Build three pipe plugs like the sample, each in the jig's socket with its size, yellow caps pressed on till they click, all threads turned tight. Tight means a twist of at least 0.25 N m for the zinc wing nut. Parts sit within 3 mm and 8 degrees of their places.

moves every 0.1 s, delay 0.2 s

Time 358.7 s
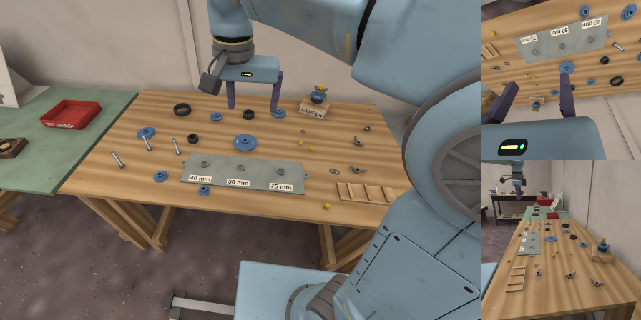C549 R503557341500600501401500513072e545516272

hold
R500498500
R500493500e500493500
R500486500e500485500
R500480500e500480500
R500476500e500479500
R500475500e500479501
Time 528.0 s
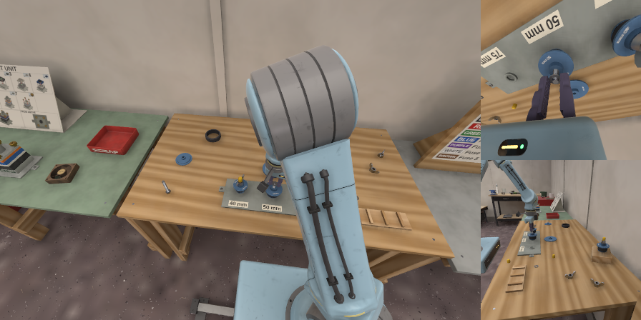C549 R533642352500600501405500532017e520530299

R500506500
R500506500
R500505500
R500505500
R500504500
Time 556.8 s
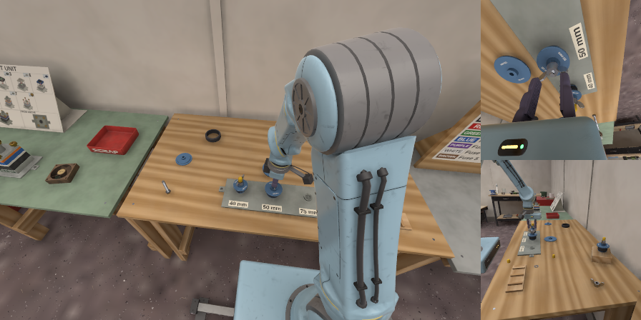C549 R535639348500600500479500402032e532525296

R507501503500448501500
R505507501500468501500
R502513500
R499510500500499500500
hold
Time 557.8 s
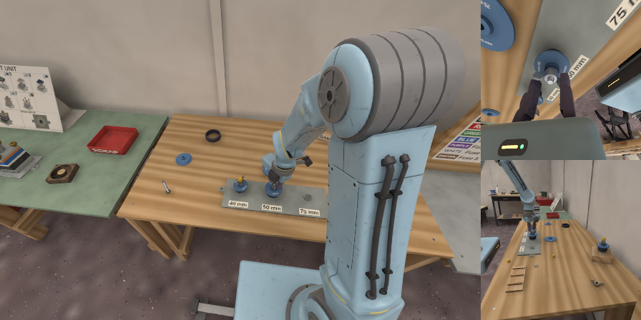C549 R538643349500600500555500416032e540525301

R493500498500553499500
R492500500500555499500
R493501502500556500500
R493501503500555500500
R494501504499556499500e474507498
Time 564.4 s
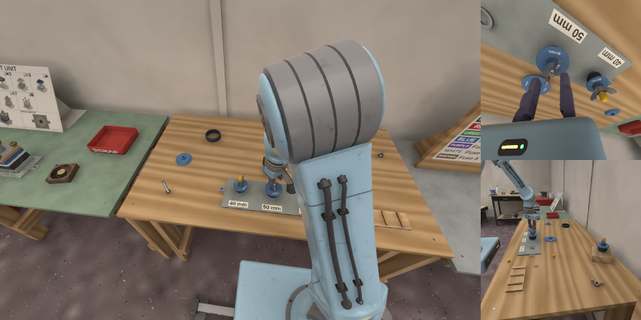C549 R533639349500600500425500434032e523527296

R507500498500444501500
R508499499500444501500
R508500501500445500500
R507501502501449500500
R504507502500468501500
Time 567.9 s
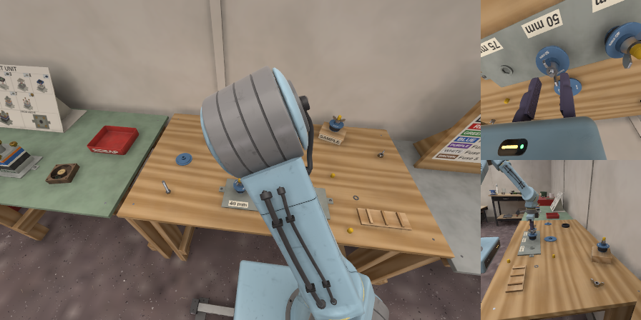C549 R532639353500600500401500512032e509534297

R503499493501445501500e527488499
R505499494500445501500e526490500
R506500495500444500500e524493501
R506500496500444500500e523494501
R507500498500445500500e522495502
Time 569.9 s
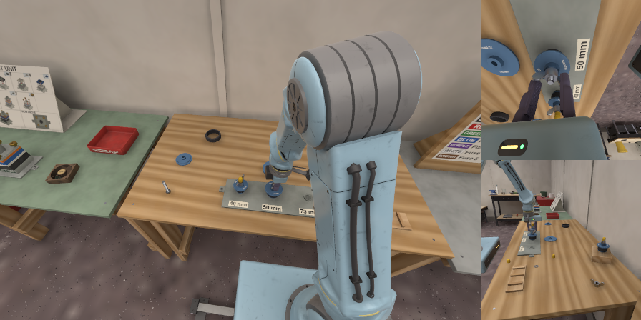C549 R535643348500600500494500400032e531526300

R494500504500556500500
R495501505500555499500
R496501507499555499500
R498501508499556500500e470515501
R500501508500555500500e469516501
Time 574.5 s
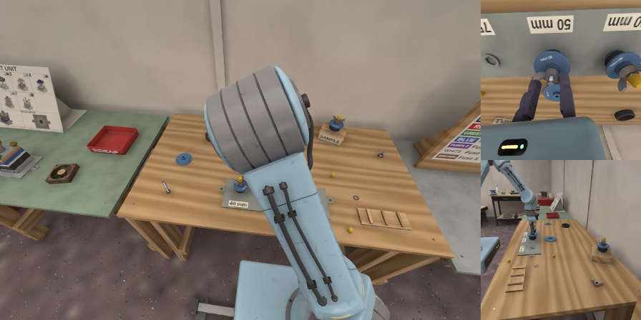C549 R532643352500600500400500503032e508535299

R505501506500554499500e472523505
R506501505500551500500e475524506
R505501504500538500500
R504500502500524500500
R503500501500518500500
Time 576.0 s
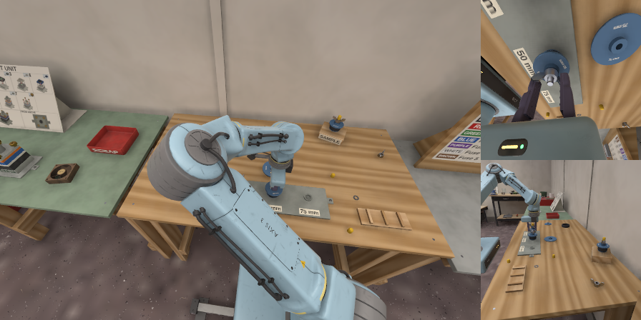C549 R536643356500600500519500598033e484558303

hold
hold
hold
R498500501500485500504
R496500502500472500500
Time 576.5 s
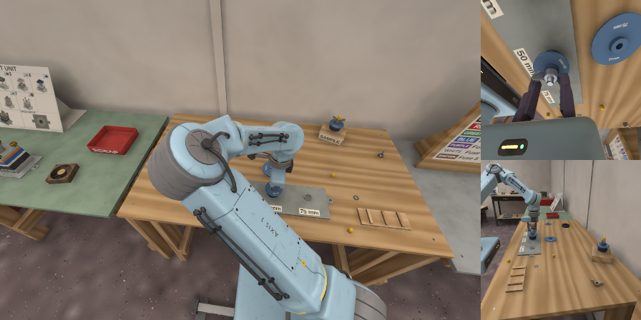C549 R536643356500600500515500599032e485557303

R497493501500479500500
R501486501500491500490
R514483504500492500500
R531487509500488500500e524487514
R546498514500482500500e535490528
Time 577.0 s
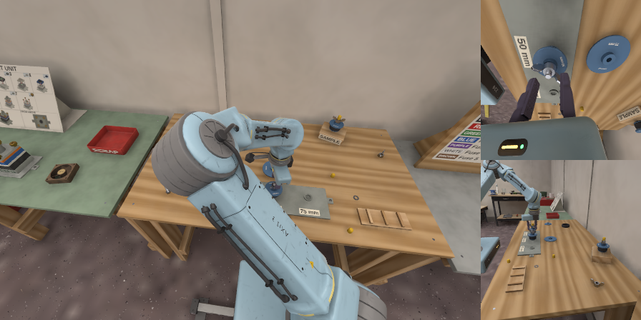C549 R538638357500600500483500599026e492549302

R555508517500477500500e545493538
R559511518501475500500e549496539
R561512518501474500500e551500538
R561512517500474500500e552504536
R561513518500475500500e553507533
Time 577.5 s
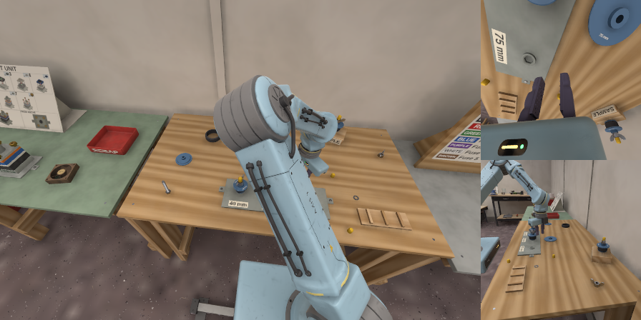C549 R567641366500600500444500583026e515546320

R558513517501476500500e552509528
R552513515501478500500e547510523
R535514510501485500500
R516515505500493500500
R504510502
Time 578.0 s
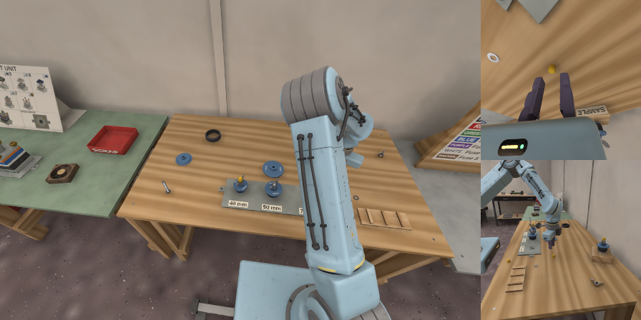C549 R595649373500600500416500554026e541551334

hold
hold
hold
R500508500
R500514500501500499500
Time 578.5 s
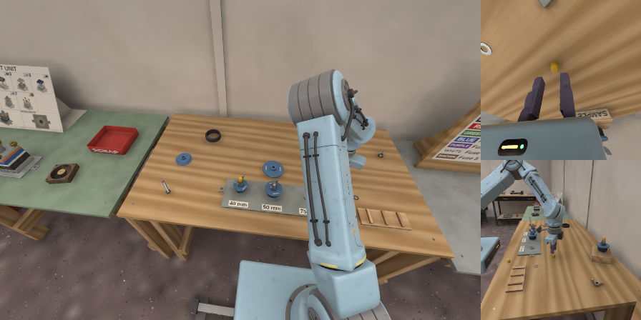C549 R597651374500600500415500552026e542552336

R500517500
R500514499
R500512499
R500508500
R501504499
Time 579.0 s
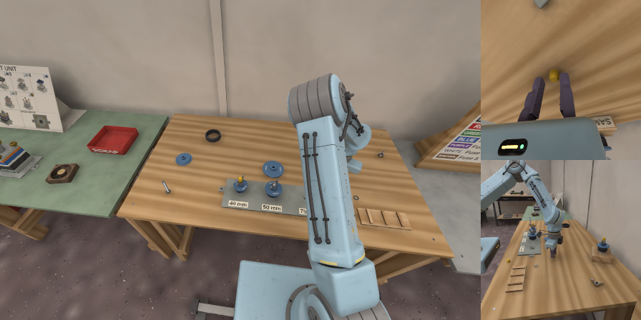C549 R597659374501600501415500552026e543556339

R503501499
hold
hold
R500500500500500500474
hold
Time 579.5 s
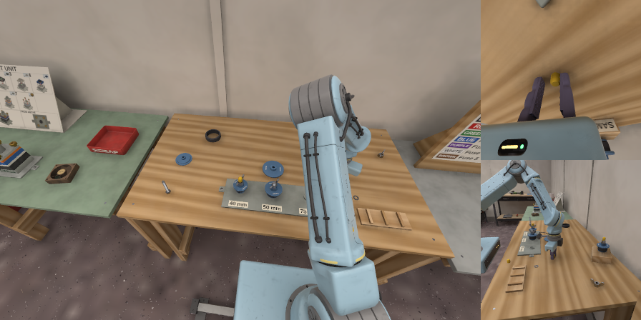C549 R597660374501600501415500552026e544556340

hold
hold
hold
hold
hold
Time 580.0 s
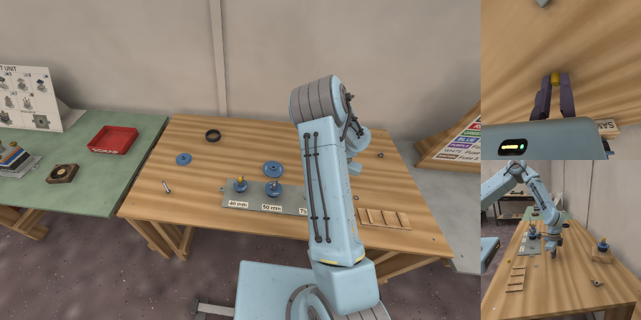C549 R597660374501600501415500552014e544556340

hold
R499492499
R495484498
R479480493500499500500e481485485
R462481488499497500500e470481478
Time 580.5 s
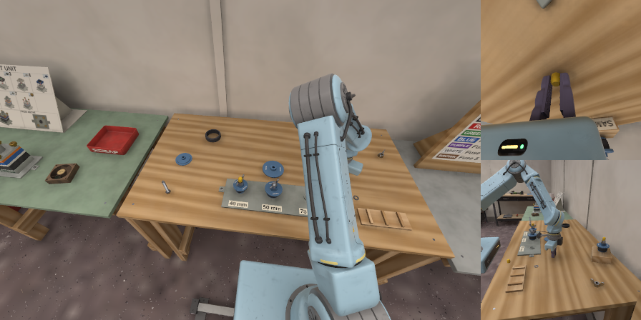C549 R597657373501600501415500552014e544556339

R451482484499496500500e466478472
R447483482500495500500e465478468
R444483481500495500500e464479464
R444484481499496500500
R446484482499496500500
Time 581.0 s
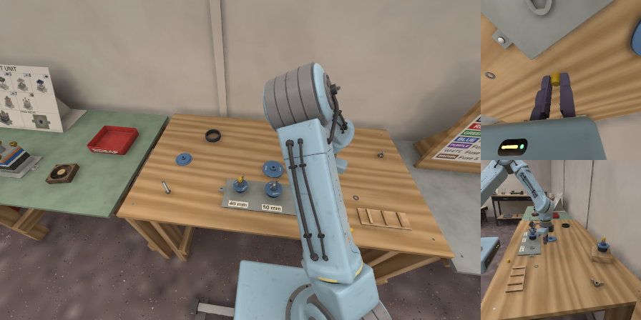C549 R574647366501600501411500546014e529545326

R446483482500496500500
R447484482500496501500e476487461
R452486484499496501500
R466490489499497500500
R478493493500498500500
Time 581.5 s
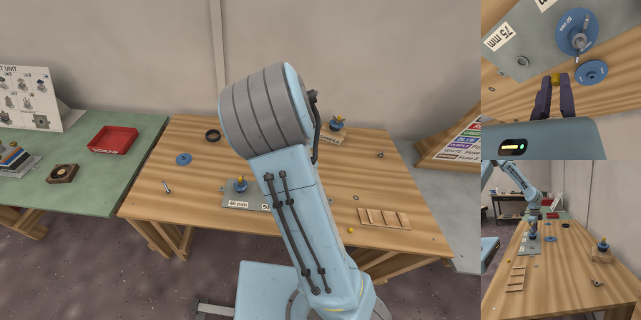C549 R544638356500600501408500540014e513535304

R490497497
hold
hold
R495503498500500501500
R492507496
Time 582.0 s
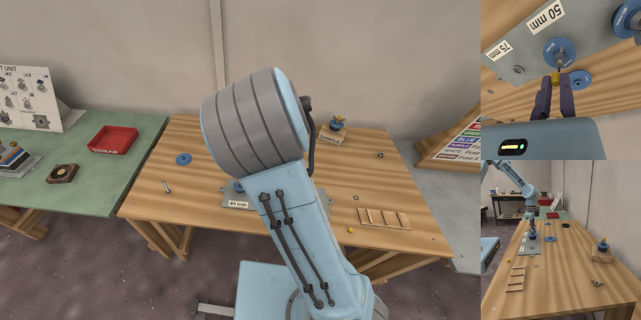C549 R536636354500600500407500538014e509533296

R494508497501500501500
R498508499
R500508500
R500508500
R500507500
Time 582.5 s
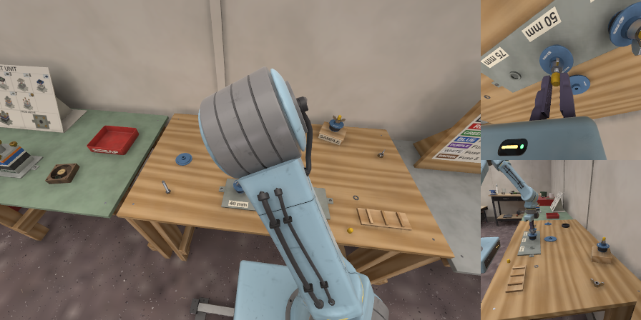C549 R534639353499600501407498538014e508534297

R501506500
R500505500
R500505500
R500505500
hold
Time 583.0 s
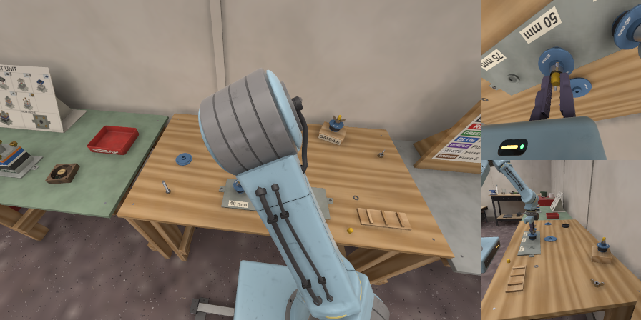C549 R534642353499600501407498538014e508535299

hold
R499503500
R499501500
R500499500
hold
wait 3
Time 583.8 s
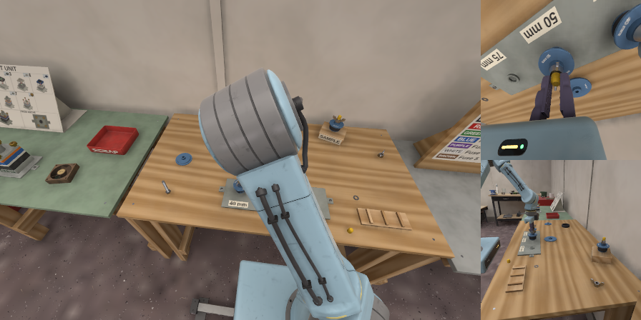C549 R534642353499600501407498538014e508535299

R500500500
R500501500500500500513
hold
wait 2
R499500500
R498495501
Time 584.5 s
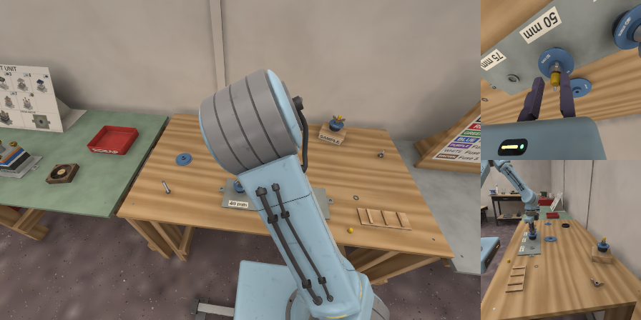C549 R534642353499600501407498538027e508535299

R496488501500499500495
R488481501500496500500e498494485
R478479501500492500500e496494480
R461486500500486500500e491498482
R447496500500480500500
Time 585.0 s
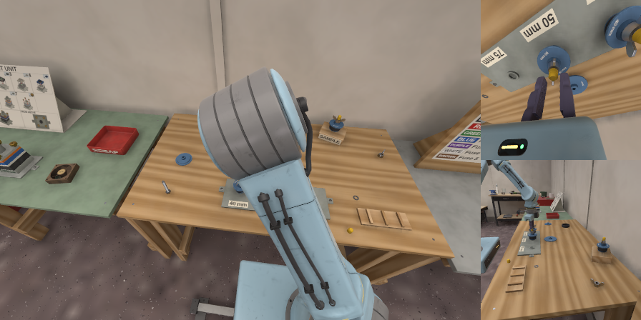C549 R531637353499600501406498535022e508533295

R441502500500478499500
R439502500500477500500
R439501500500477500500e482510493
R440501501500478500500e480513495
R441502500500478500500e481513497
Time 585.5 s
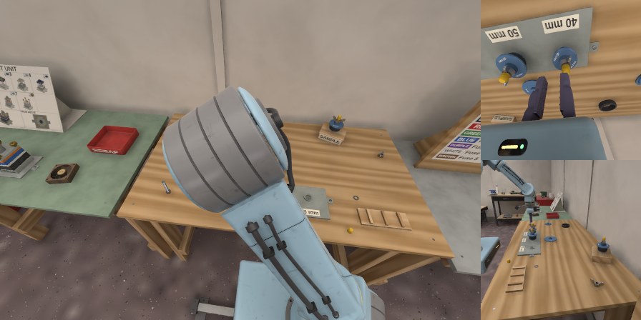C549 R500634353499600501400499496022e498536286

R440502500500478500500e481514500
R440501501500478500500e481516502
R440501501500478501500e482518503
R440502500500478501500e481520505
R440502500500478500500e481522507
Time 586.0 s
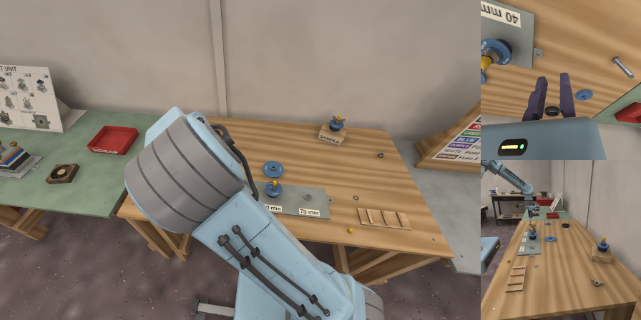C549 R471635354500600500409500459022e490542286

R443502501500479500500e481523509
R450504501500481500500e483524510
R468508501500487501500e488519508
R485512501500494501500
R497508501
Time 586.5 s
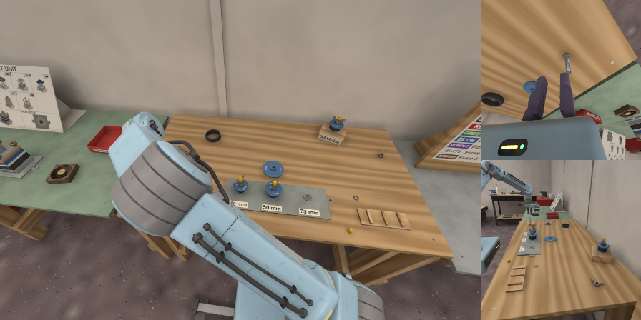C549 R438636354501600500434501425022e479556290

R499503500
hold
hold
R501503500
R501507500
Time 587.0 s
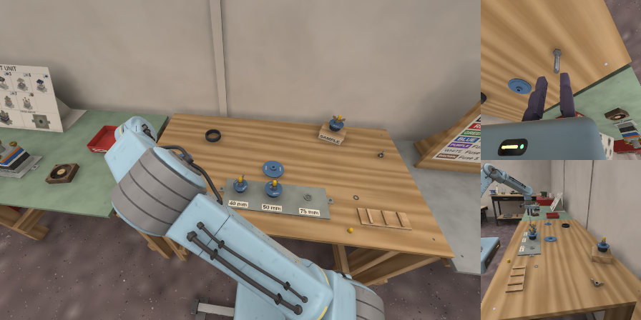C549 R436639354500600500436500423022e478558291

R500513500
R500518500
R500520500
R500520500
R500515500
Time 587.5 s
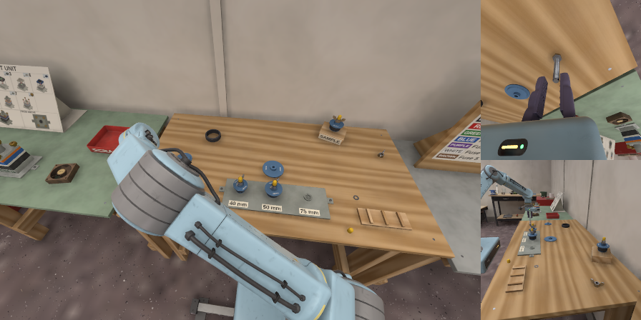C549 R436645354500600500436500423022e477560292

R501510500
R502505501
R502502502
hold
hold
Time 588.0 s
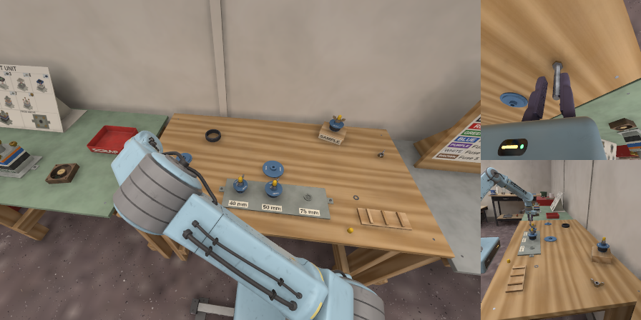C549 R436651354500600500436500423022e475563293

R500500500500500500478
hold
hold
hold
hold
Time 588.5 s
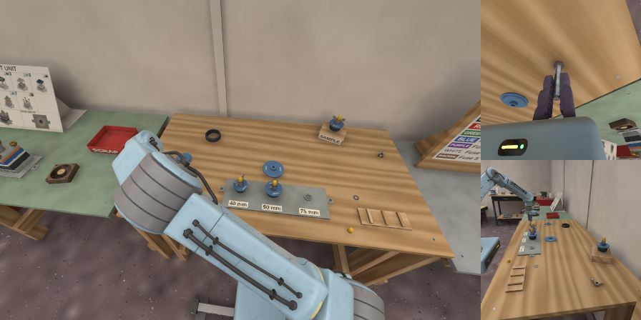C549 R436652355500600500436500423009e475563293

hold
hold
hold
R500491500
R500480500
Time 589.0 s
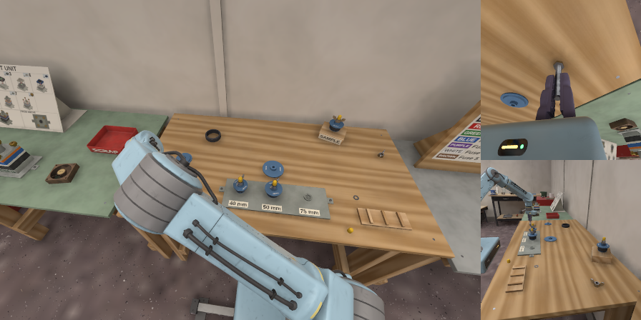C549 R436652355500600500436500423008e475563293

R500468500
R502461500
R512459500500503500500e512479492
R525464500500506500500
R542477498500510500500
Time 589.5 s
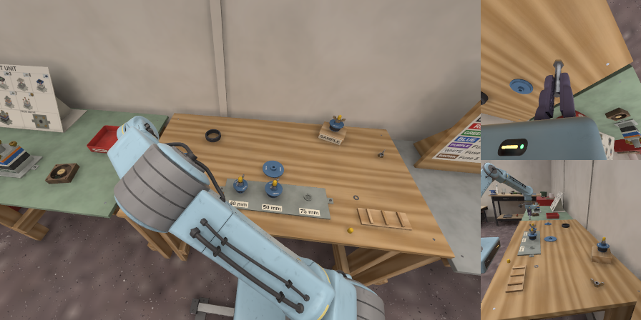C549 R437637354500600500435500424009e479557292

R556489498499514499500
R563495498499516499500e524474491
R563497498500515500500e524477491
R563498497500515500500e525478493
R564498497500516499500e525480496
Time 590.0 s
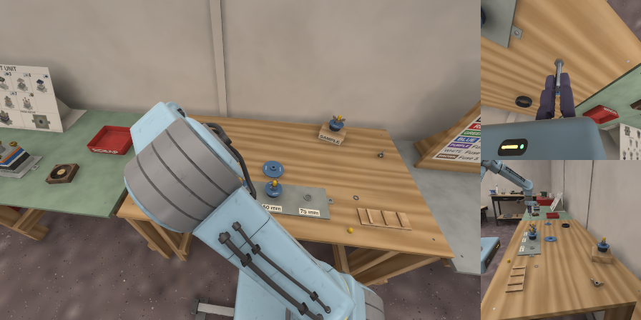C549 R464628354500600500419500441008e490542286

R564497498500516499500e525482498
R564497498500515499500e525484499
R563497498500515499500e525486501
R563497498500515499500e524488502
R565497498500516500500e524489504
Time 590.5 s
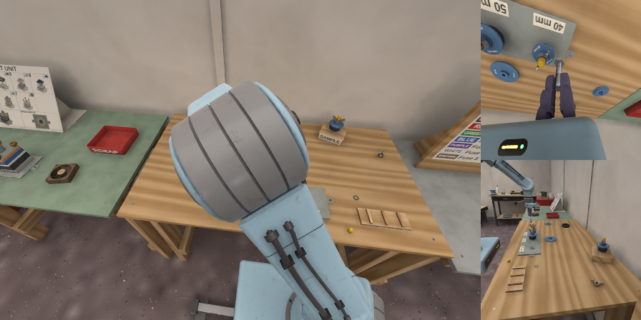C549 R499627352500600500406500466008e505531284

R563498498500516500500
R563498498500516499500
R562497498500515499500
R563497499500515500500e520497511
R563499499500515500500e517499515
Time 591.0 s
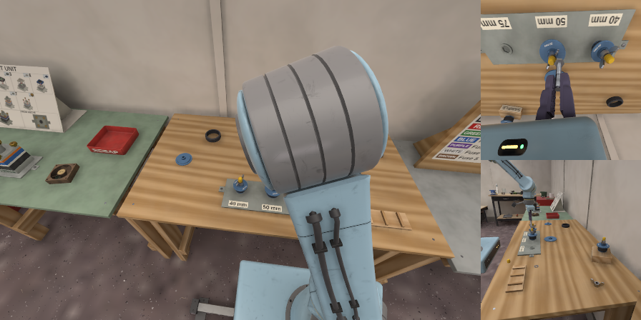C549 R534625350500600500400500496008e518525286

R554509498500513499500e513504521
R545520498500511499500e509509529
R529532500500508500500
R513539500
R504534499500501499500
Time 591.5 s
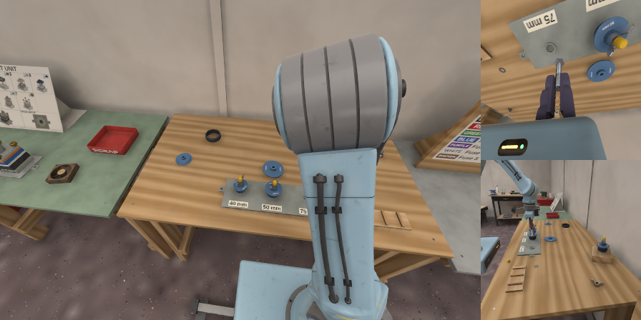C549 R563631349500600500402500520008e527526296

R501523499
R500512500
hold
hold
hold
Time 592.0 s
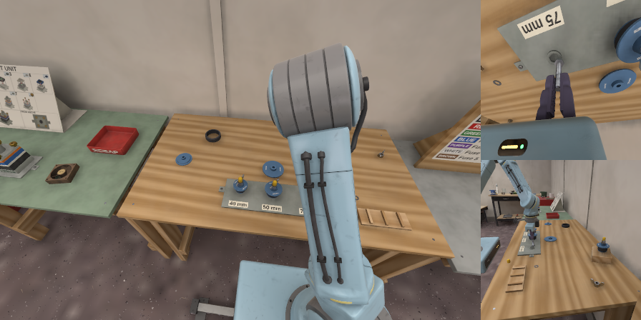C549 R565644349500600500402500522008e527532309

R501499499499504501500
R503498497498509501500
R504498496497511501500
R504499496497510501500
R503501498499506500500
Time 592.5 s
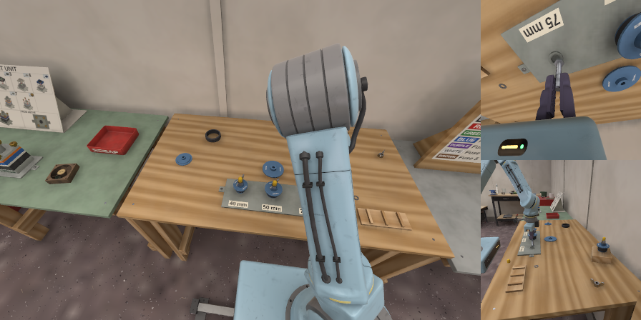C549 R566643348499600498405500530008e527533309

R501502500
R500504500
R500505500
R500505500
R499505500
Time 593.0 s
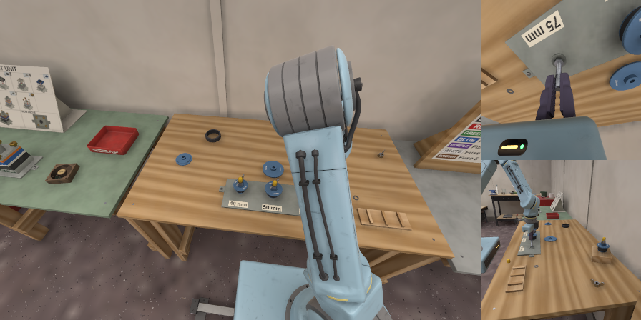C549 R567645347499600497407500537008e527534311

R499504500
hold
hold
R500501500500500501512
Re497502502
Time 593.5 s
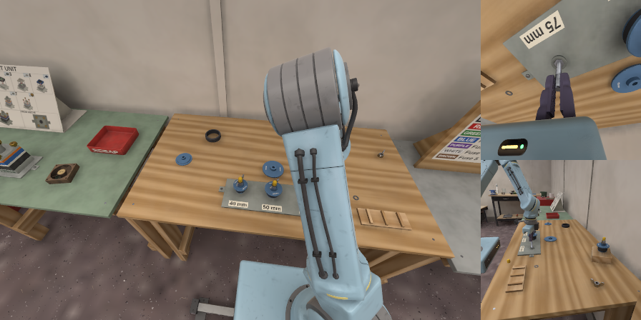C549 R567646348499600497407500537008e527535312

hold
hold
R500499500
R498494501
R496487501500500500509
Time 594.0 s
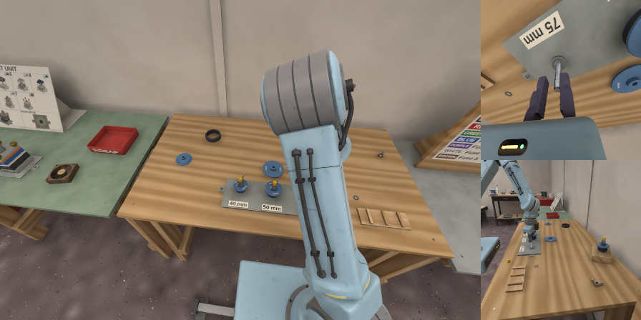C549 R567647347498600497407500537020e526535313

R493477502500499500500
R487472506500497500500
R470481512500492500500
R453496518500488500500
R445504520500487500500e473509496
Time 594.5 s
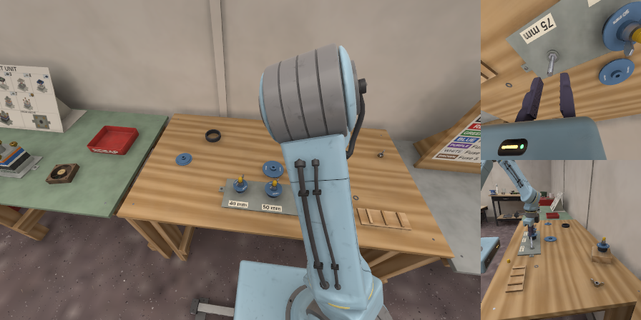C549 R561636350498600497406500534029e524531305

R442504521501486500500e471512497
R444504521501486500500
R443504521500486500500
R443505521500486501500
R443505521501486501500e477516503
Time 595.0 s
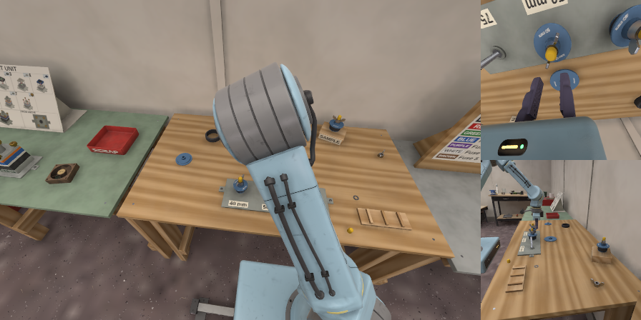C549 R528638362500600497400500506029e509537302

R444504521501487501500e476518504
R444504521501487500500e478519505
R443504522501486500500e479521507
R443504521501486501500e480523509
R444504521501486501500
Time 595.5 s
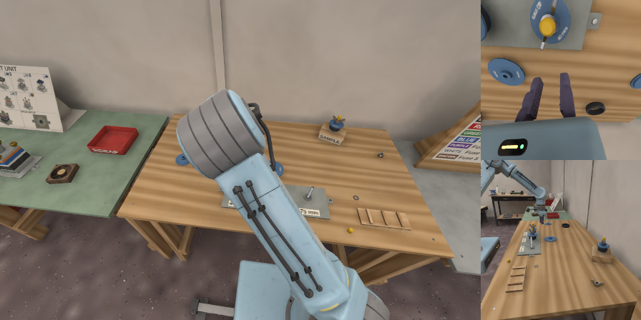C549 R500640373501600498402500483029e499544304

R444505522501486501500
R444505522501487501500
R444504522501487501500
R447504521501487501500e486536518
R452504520500488500500e488540519
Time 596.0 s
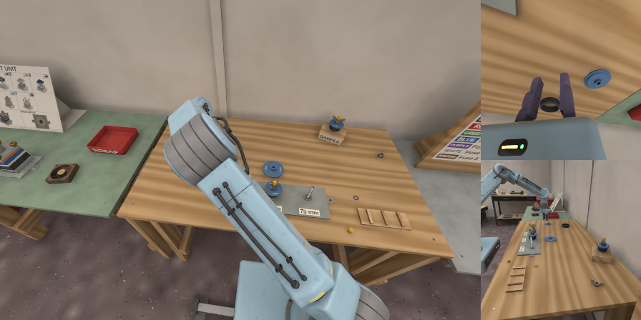C549 R466642385500600499410500455029e488562313

R458507517500490500500
R463511515501491501500
R470515513501492501500
R482517509
R494517505500499501500
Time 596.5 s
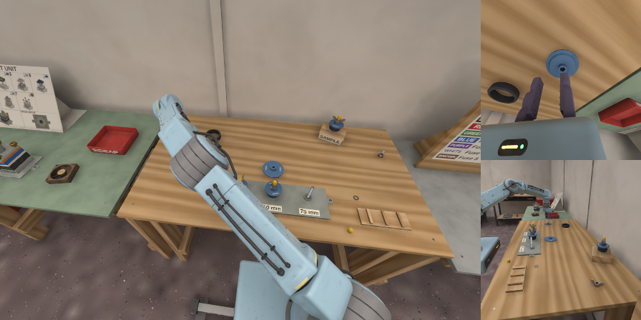C549 R445646393501600500420501440029e483580321

R500509501
hold
hold
hold
R500506500
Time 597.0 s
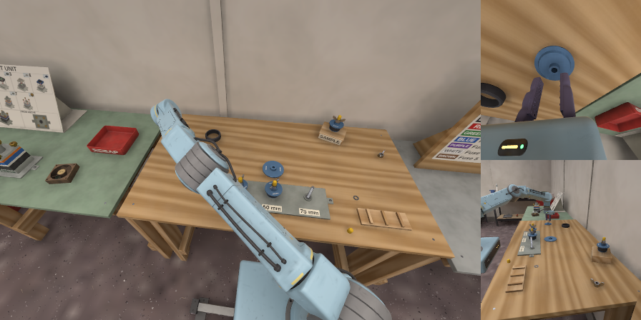C549 R442652395500600500421500438029e483588325

R499513500
R499517500
R500514501
R502509501
R503503501
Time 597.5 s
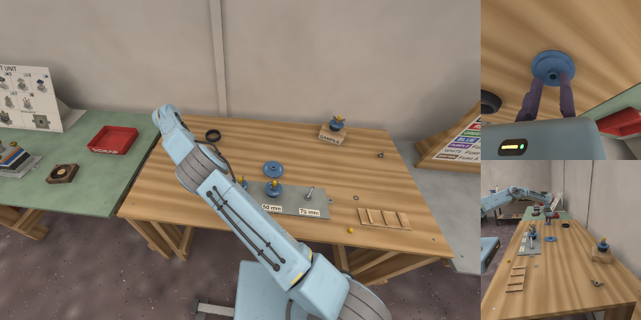C549 R442657395500600500421500438029e482591326

R502500501
hold
R500500500500500500471
R500500500
hold
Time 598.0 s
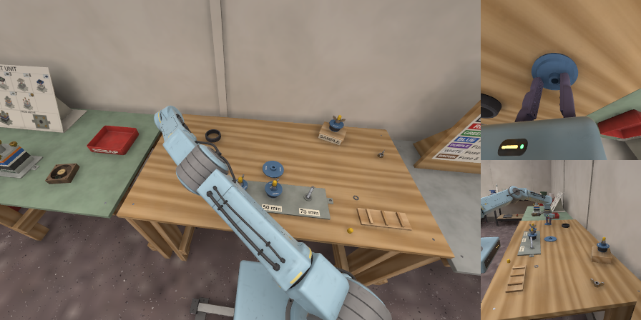C549 R443658395500600500421500438029e483591326

hold
hold
hold
hold
hold
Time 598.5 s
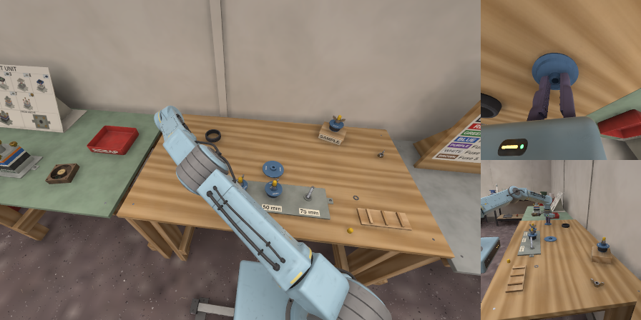C549 R443658395500600500421500438016e483591326

R500491500
R502483499
R515479495500503500500
R527481490500506500500
R536483487500507500500e503458479
